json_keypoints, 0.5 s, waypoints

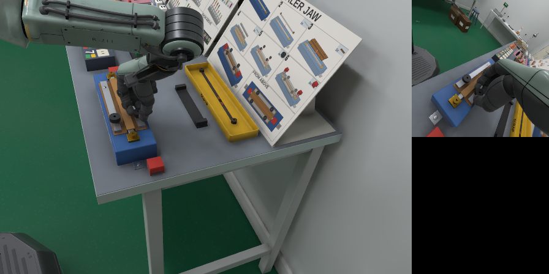R 583 -115 875, 0 0 -100, -19 98 0, 13, tips 20 41 147, 31 74 149, 8 73 149, -13 49 74. Base. Camera 375 -690 1361, 42 61 -68, 86 -51 7
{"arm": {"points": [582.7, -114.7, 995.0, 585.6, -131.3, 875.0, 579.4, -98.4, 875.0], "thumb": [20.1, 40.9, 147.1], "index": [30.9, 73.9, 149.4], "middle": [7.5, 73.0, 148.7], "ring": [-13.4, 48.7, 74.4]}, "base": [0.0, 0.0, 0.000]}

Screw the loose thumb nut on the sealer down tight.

{"arm": {"points": [580.0, -113.9, 996.3, 574.2, -122.3, 876.3, 586.2, -106.4, 876.3], "thumb": [21.1, 59.6, 140.4], "index": [29.1, 61.7, 145.8], "middle": [7.7, 63.9, 145.0], "ring": [-13.4, 50.5, 68.5]}, "base": [0.3, 0.0, 0.000]}
